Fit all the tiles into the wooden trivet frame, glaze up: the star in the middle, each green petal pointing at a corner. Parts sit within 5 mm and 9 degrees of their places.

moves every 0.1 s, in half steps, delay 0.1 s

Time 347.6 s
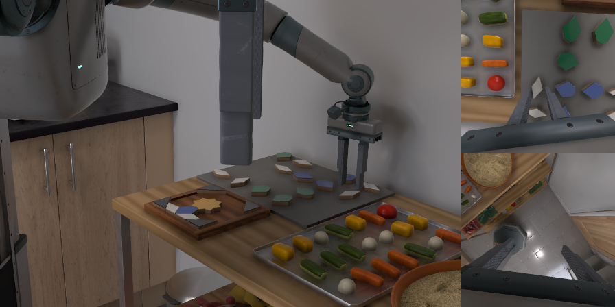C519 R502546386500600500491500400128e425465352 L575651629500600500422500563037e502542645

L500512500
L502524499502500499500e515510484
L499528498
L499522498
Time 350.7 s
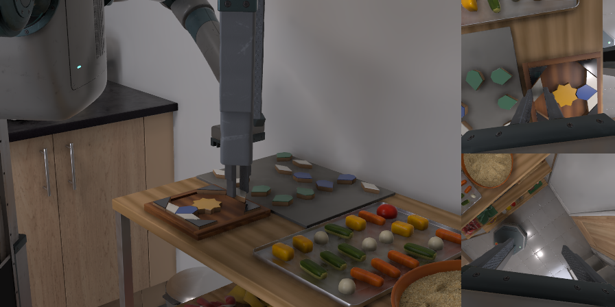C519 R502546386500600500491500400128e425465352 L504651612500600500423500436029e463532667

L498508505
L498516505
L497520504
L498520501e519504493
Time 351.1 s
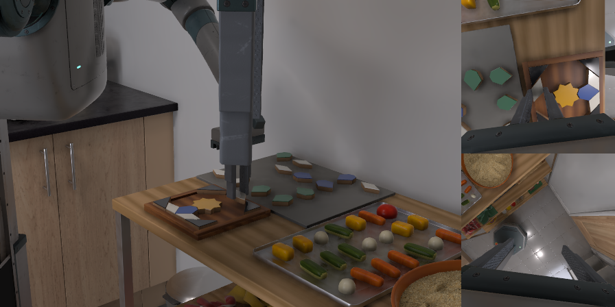C519 R502546386500600500491500400128e425465352 L504653613500600500423500436029e463533667

L499516498e517504494
Le511506495
L498504501
hold
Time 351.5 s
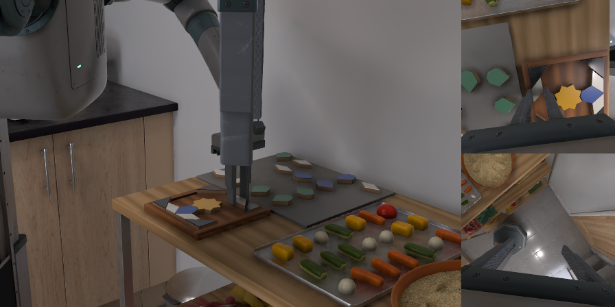C519 R502546386500600500491500400128e425465352 L504656613500600500423500436029e465534666

hold
hold
hold
L497500499500500500510
L497500499500500500505
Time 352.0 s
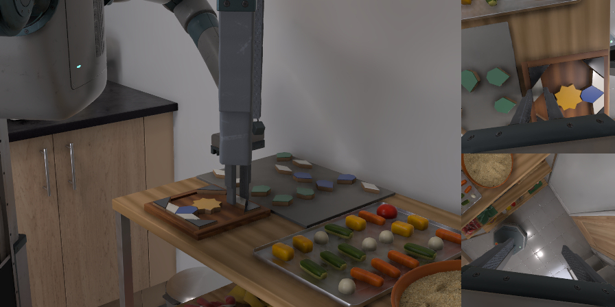C519 R502546386500600500491500400128e425465352 L504656613500600500423500436029e465534666

hold
hold
L498490501
L498474501
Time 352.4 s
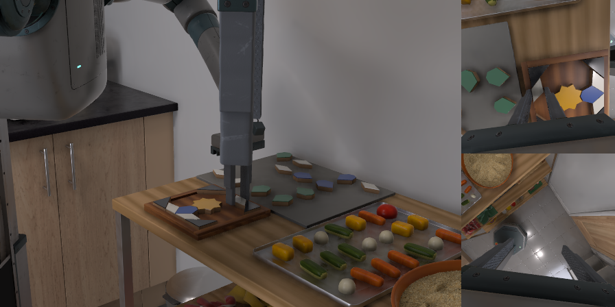C519 R502546386500600500491500400128e425465352 L504656613500600500423500436034e465534666

L507460514
L523454540500502500500
L547462575500506500500
L566478612501510502500
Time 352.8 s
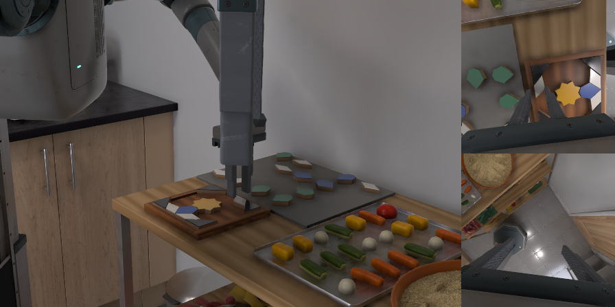C519 R502546386500600500491500400128e425465352 L506650616500600500423500437034e462531667

L581492634500512500503
L587496642502512499500
L588498644502512499500
L588496644502512499500
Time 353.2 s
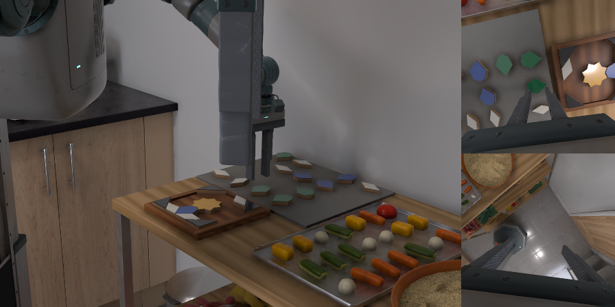C519 R502546386500600500491500400128e425465352 L519648637500600500419499442037e460528668

L586498645502512499500e549512486
L586502645502512499500
L584506640501512497500
L578512631502512499500
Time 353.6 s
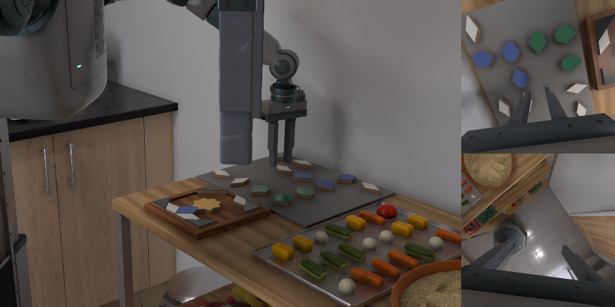C519 R502546386500600500491500400128e425465352 L535648663499600499415499448037e467530666

L566514612504510498500
L551514584504508498500
L533510555
L514506529
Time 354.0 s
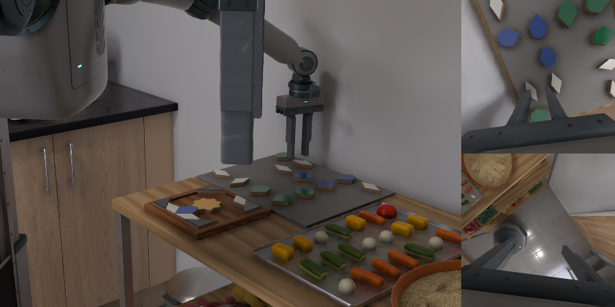C519 R502546386500600500491500400128e425465352 L548650684500600499412499453037e480538660

hold
L498498501
hold
hold
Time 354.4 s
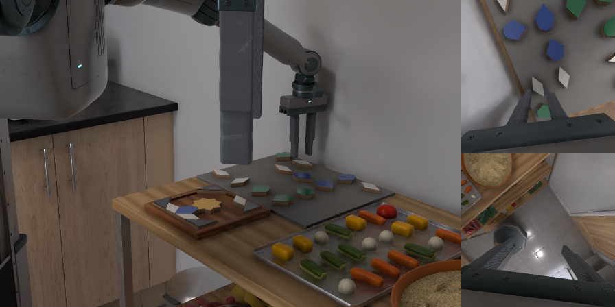C519 R502546386500600500491500400128e425465352 L550651688500600500411500454037e483540658

L498512496
L500524496
L500528496
L498522496
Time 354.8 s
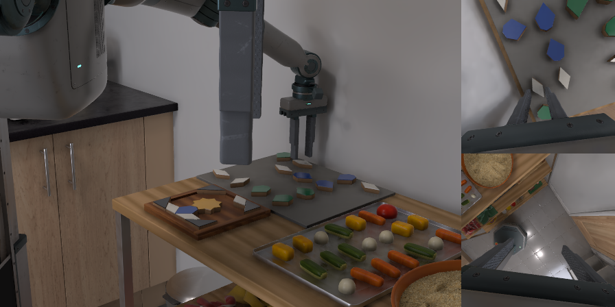C519 R502546386500600500491500400128e425465352 L550653688500600500411500454037e484542657

L497512499
L497504499500502500489
hold
hold
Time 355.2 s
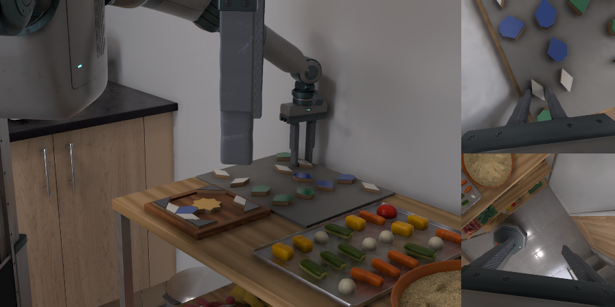C519 R502546386500600500491500400128e425465352 L550657687500600500411500454037e485544656

hold
hold
L497498499502500499497
hold
hold
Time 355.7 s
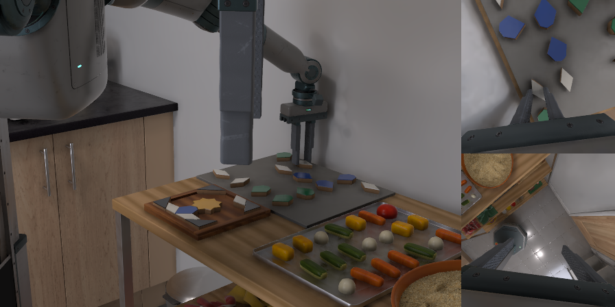C519 R502546386500600500491500400128e425465352 L550657687500600501411500454029e485544656

hold
L497478499500500500497
L494458496
L476448478498510501500
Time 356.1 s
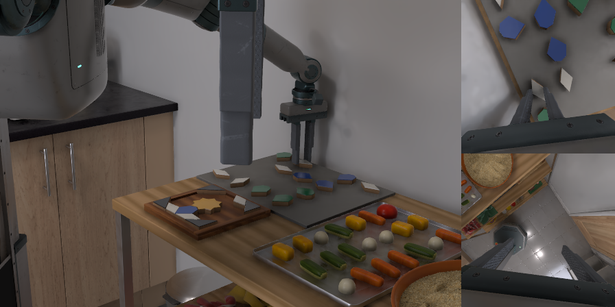C519 R502546386500600500491500400128e425465352 L550655687500600501411501455029e485543656

L450454455497522499497e440446542
L421470431497536499497e418442546
L400484415497546499500
L387494401498552501500
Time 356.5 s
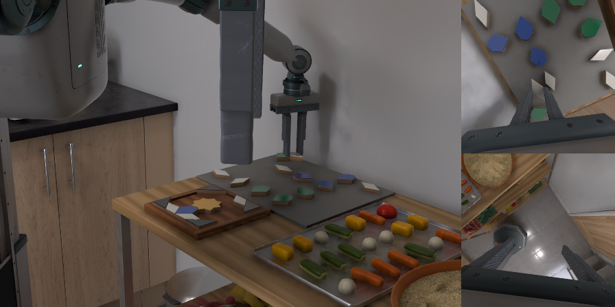C519 R502546386500600500491500400128e425465352 L541648680501600501405501468029e474534663

L382496395498554501500
L381498393498556501500
L381498393498556501500
L379498394498556501500
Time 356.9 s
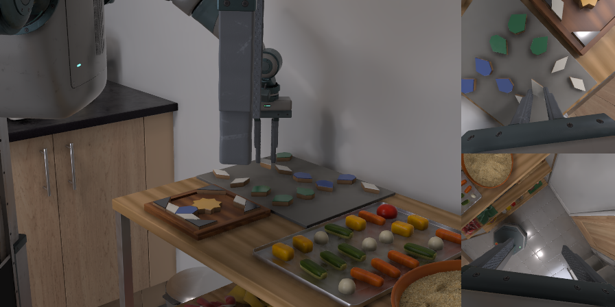C519 R502546386500600500491500400128e425464352 L521648662501600501400501501029e457526669

L379498394498556501500
L379500394498558501500
L379500394499558503500
L380502395499556503500
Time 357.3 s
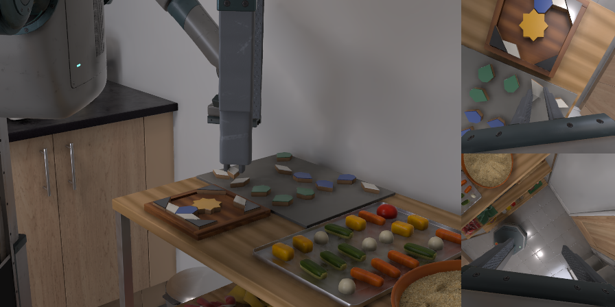C519 R502546386500600500491500400128e425464352 L499648643501600501407501536029e446521671

L380504395499554503497
L387506401498552501500
L395508408498550501500
L416508425498540501500
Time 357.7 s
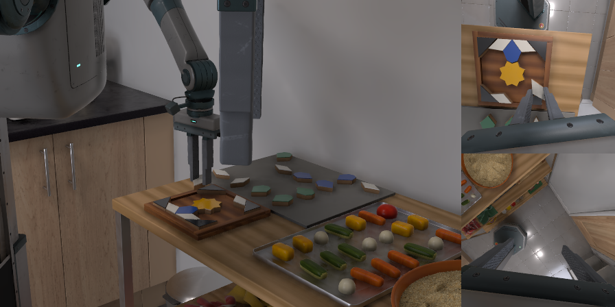C519 R502546386500600500491500400128e425464352 L479649625500600501424500565029e443520671

L439508445498528501497
L466506470498516501497
L483502488
hold
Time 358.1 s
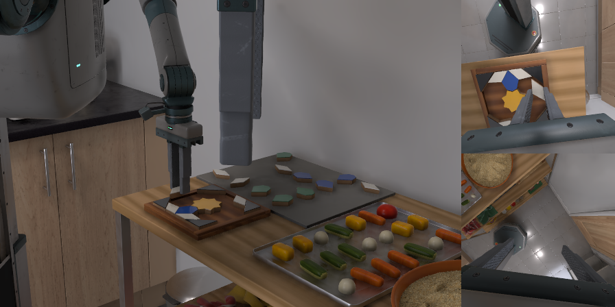C519 R502546386500600500491500400128e425464352 L469650616500600500436500577029e445522671

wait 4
L498500501
hold
hold
hold
L496504502502500499500
